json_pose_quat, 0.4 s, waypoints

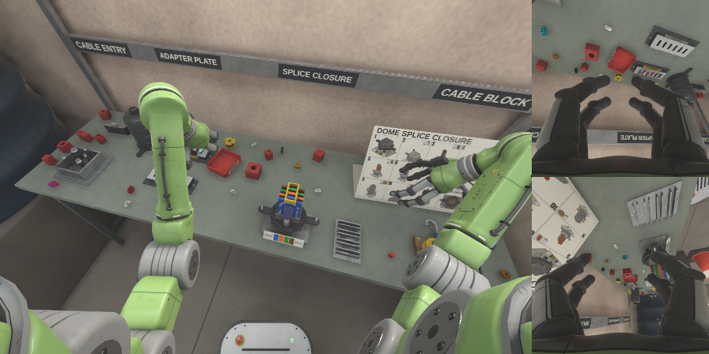R 490 -405 1067, 31 43 -85, -83 56 -2, 84, tips 19 -50 147, 18 51 147, -18 50 147, -18 -49 147. L 584 188 1133, 50 0 -87, 0 100 0, 29, tips 18 23 147, 18 -22 146, -18 -22 146, -18 22 146. Base. Head 0 52. Camera 108 -1 1599, 61 0 -79, 0 -100 0
{"right": {"position": [0.490, -0.405, 1.067], "rotation": [0.247, -0.454, 0.847, 0.121], "gripper": 0.084, "thumb": [0.019, -0.050, 0.147], "index": [0.018, 0.051, 0.147], "middle": [-0.018, 0.050, 0.147], "ring": [-0.018, -0.049, 0.147]}, "left": {"position": [0.584, 0.188, 1.133], "rotation": [0.258, 0.000, 0.966, 0.002], "gripper": 0.029, "thumb": [0.018, 0.023, 0.147], "index": [0.018, -0.022, 0.146], "middle": [-0.018, -0.022, 0.146], "ring": [-0.018, 0.022, 0.146]}, "base": [0.000, 0.000, 0.000], "head": [-0.001, 0.909]}

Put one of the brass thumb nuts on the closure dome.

{"right": {"position": [0.447, -0.550, 1.061], "rotation": [0.265, -0.248, 0.931, 0.045], "middle": [-0.018, 0.049, 0.147], "ring": [-0.018, -0.050, 0.147]}, "left": {"position": [0.584, 0.187, 1.133], "rotation": [0.257, -0.001, 0.966, 0.002], "index": [0.018, -0.023, 0.147], "middle": [-0.018, -0.022, 0.147], "ring": [-0.018, 0.022, 0.147]}}
